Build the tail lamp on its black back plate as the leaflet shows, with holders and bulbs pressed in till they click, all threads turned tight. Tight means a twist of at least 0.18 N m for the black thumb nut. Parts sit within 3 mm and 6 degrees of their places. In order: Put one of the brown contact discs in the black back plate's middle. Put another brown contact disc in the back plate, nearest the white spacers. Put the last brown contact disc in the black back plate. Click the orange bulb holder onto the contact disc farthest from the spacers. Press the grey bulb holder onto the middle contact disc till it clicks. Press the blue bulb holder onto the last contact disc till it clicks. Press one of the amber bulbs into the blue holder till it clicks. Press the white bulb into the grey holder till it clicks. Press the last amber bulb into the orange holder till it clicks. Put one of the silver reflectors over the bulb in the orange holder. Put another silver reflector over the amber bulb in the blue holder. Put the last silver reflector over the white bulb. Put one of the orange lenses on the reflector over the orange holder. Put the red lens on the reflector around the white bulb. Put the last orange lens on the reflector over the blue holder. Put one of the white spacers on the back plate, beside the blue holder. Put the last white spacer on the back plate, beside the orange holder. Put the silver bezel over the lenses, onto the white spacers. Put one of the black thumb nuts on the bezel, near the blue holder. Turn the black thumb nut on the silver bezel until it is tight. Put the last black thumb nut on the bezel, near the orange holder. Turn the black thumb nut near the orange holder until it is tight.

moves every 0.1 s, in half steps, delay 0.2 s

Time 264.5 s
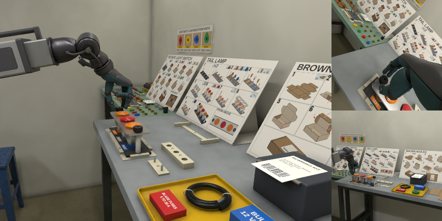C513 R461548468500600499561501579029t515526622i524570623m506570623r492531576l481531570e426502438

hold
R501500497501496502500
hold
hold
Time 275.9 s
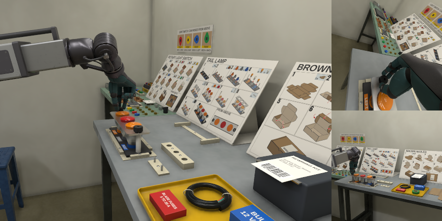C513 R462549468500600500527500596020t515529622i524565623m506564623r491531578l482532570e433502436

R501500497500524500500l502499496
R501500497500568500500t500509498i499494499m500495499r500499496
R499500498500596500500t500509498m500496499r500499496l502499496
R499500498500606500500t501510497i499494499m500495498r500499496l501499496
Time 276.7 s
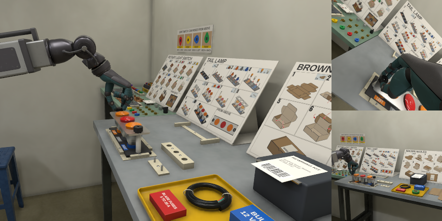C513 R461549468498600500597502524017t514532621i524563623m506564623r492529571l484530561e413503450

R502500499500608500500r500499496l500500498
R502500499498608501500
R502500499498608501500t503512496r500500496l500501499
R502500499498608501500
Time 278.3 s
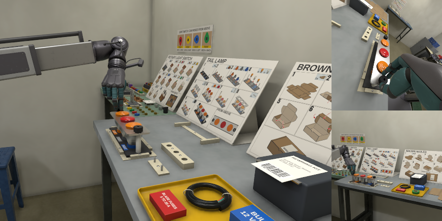C513 R462548468499600500512500401020t515530622i524565623m506564623r492528565l483531557e433501483

R499494498501396497500t500499500i500503500m500501499
R499496498501394497500t500496500i500503499m500504499
R501498497501394497500r500501502l500500502
R501498497501394497500r499501505l500499505
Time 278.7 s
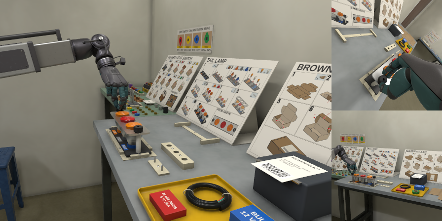C513 R461548468498600500577501437023t515529621i524568623m506566622r492528566l483531557e417501471

R501498497502394499500t500499501m500501501r499501505l500500508
R501500497502394499500r500500505l500501505
R503502496504396498500i499500501r500501503l500501504
R503504496504396498500r500501503
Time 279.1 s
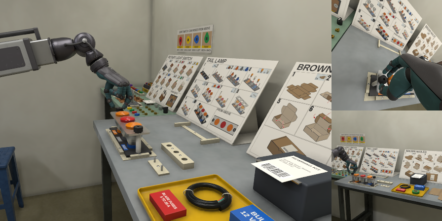C513 R461548468498600499599502512028t515526622i524569622m506569623r492529572l483531563e412502453

R504504498502396499500r500501503l500500502
R504502498503394501500r500501503l500501502
R505502497503394501500r499502503l500501505
R505502497503418501500r499501502
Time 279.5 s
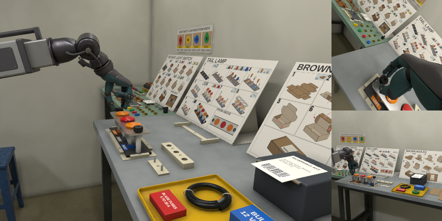C513 R461548468500600498561501579028t515526622i523569623m506569623r492530576l483531566e423502440

R504502498503462501500
hold
R502500499501498502500
hold
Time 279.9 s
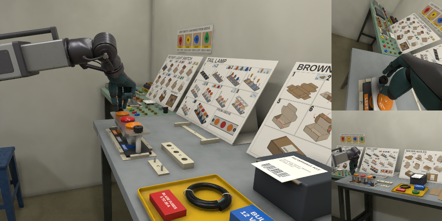C513 R462549468500600500528500596028t515526622i523569623m506569623r491531579l482532570e433502436

hold
Rt500504500i500493500m500496500
Rt500506500i500492499m500495500
Ri500492499m500495500
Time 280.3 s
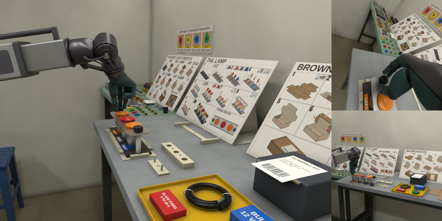C513 R462549468500600500527500596026t515527622i523568623m506568623r491531579l482532570e434502436

Rt500501500i500499500m500495500
Rt500500499m500495500
Rt500505498i500498499m500499499
Rt501511497i499495499m500497498r500500497l500500499
Rt501513497i499494499m500496498r500499496l501499496
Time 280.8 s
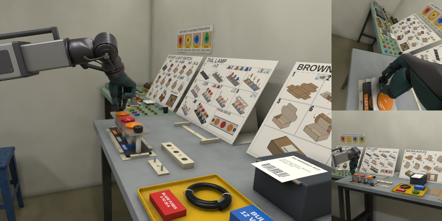C513 R462549468500600500527500596020t515528622i524564623m506563624r491531579l482532570e434502436

R499500498500524500500
R499500498500568500500t501511497m499495498r500499496l502499496
R499500498500598500500i499494499m499494498r500499496l502500496
R499500498500608500500t503512496i499493498r500499496l501500496
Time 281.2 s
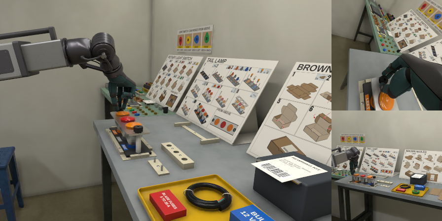C513 R462549468499600500549501587018t514530622i524563623m506564623r491530575l483531565e427502438

R499500498500608500500t503514495m500492497r500499496l501499496
R500500500500608500500i499492498r500499496l500500497
R500500500499608498500r500499496l500500497
R500500500499606498500t503513496r500499496
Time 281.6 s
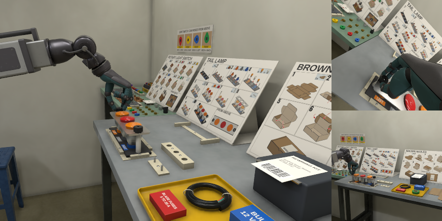C513 R461549468498600500597502524017t514531622i524564623m506564623r491529571l484530560e413503450

R500500500499608498500i498491498r500500496l500501498
R502500499498608501500r500500496
R502500499498608501500
R502500499498608501500r500500497
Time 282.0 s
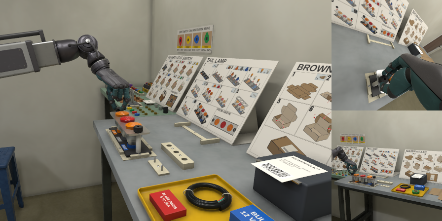C513 R461549468499600501584501446017t515531622i524564623m506564623r491529566l483531557e414502468

R502500499499608503500
R502500499499608503500
R504500498499584503500
R504500498499540503500
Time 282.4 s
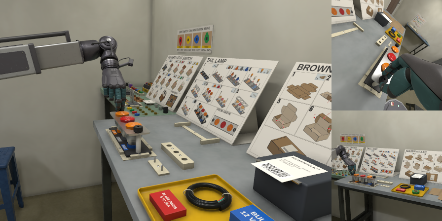C513 R461549468500600501518501402017t515531622i524564623m506563623r492528565l483531556e431502482

hold
R501500497499502503500
hold
hold
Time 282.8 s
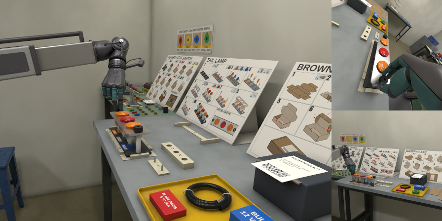C513 R462549468500600500500500400017t515531622i524563623m506563623r492528565l483531556e436502483

R501498497500494500500t501507498i499496499m500497499r500500499
R501496497500482500500t501500500i500501500m500501500r500501500l499500500
R499494498500448500500t500499500r499500500l500500499
R500494500502414499500m500501500r500500499l501500500
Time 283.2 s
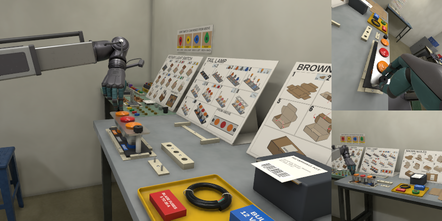C513 R462549468499600500506500400019t516529622i524564623m506563623r492529565l483531556e435502483

R499494498502398499500t499499500i500501500m500501500r500499500l501500500
R499494498501394497500i500501500m500501500
R500496500501392497500t500496500i500504500m500505500r500500501l500500501
R501500497501394497500i500504500r500502505l500500506
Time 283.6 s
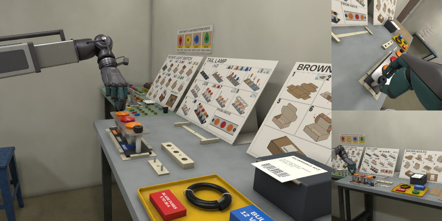C513 R461548468499600500571501429022t515529622i524566623m506565623r492528566l483531556e418501473

R503500496501394497500r500501505l499500510
R501498497501396497500i500501500l499500506
R501500497502396499500r500501503l499501507
R503502496502394499500r500501503
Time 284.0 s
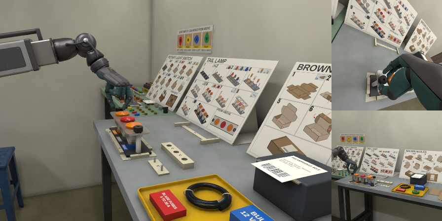C513 R461548468499600499600501502029t515525622i524570623m506570623r492529571l482531563e411502455

R504502495504394498500r500501503
R504502495504396500500r500501503l500501502
R504504498503394501500r500501503l500501502
R504504500503402501500
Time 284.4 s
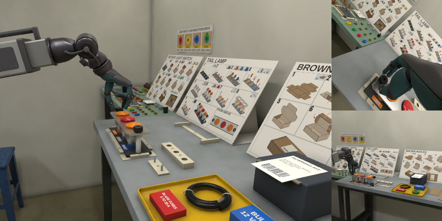C513 R461548468500600499568501573029t515525622i524570623m506570623r492531575l482532568e421502440

R504502498503438501500l501500503
hold
Rl500500501
hold
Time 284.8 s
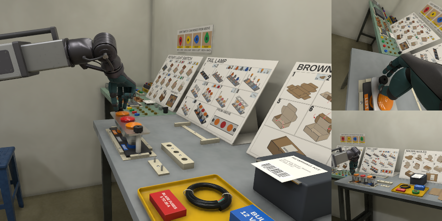C513 R462549468500600500527500596029t515525622i524570623m506570623r492531578l482532570e433502436

Rt500503500i500497500m500497500
Rt500506500i500494500m500494500
Ri500494500
Rt499505500i500494500m500494500
Rt499500500i500494499m500499500
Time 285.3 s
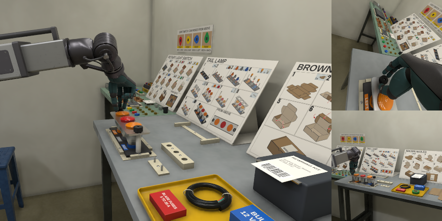C513 R462549468500600500528500596021t516529622i524566623m506566623r492531578l482532570e433502436

Rt500504499i500498500m500497499
Rt501510496i499497499m500495497r500499497l501499498
Rt501514495i499495499m500493497r500499496l502499496
R502500499500506500500i499494499r500499496
R502498499500538500500i499493499r500499496l502499496
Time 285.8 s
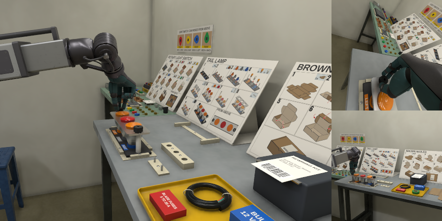C513 R462549468500600500528500596017t516531622i524563623m506564623r492531576l482532568e433502436

R502500499500572500500r500499496l501499496
R499500498500588500500t502513496r500499496l501499496
R499498498500592500500t503514495m499493497r500499496l501500496
R499500498500592500500r500499496l501500497
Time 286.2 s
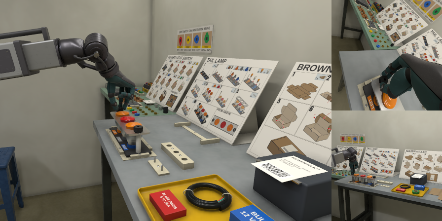C513 R462549468499600500567501574017t514531622i524562623m507564623r492530572l483530563e422503440

R500500500499592498500r500499496l501500497
R500498500499592498500r500499496l500500498
R502498499500592500500
R502500499500592500500t504513496r500500497l500501499
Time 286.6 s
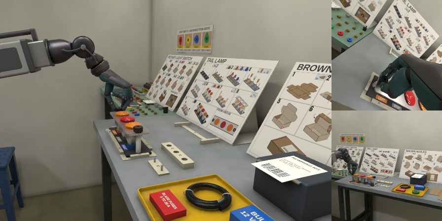C513 R461549468499600500599501513016t514531622i524562623m506564623r492528567l484530559e412503452

R502500499498592501500
R502500499498594501500
R502500499498588501500t505514496i498493499r499500497
R501498497498554501500
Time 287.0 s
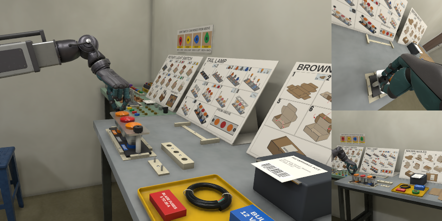C513 R462549468500600501584501446016t513531622i524562623m506564623r492528565l483531557e414503468

hold
hold
Rt507514495r500501498l501500500
Rt505511497i499495499m500495499r500501499
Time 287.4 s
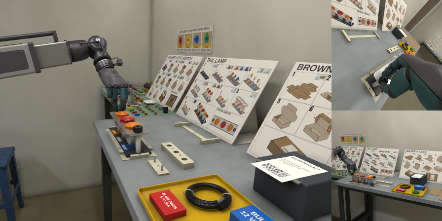C513 R462549468500600500569500428016t513531622i524562623m506564623r492528564l483531557e418502473

R499498498498496501500t502504499i500498500m500498500r500500499l500500501
R499496498498484501500t500499500i500501500m500501500r500499500l500500501
R502494499501448502500
R501494497501412502500t500499500i499501500m500501499
R499498498502398499500t500499500
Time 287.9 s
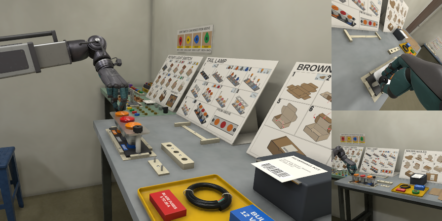C513 R462549468499600499577500436019t513530622i525563623m506565623r492528565l483531557e415502470

R501502497501394497500t500497500i500503500m500503500
R501502497501394497500t500495500i500510500m500505500r500500503l500500504
R503502496502394499500t501496500i500507500r499501506
R503504496502394499500i500503499r500501506l500500508
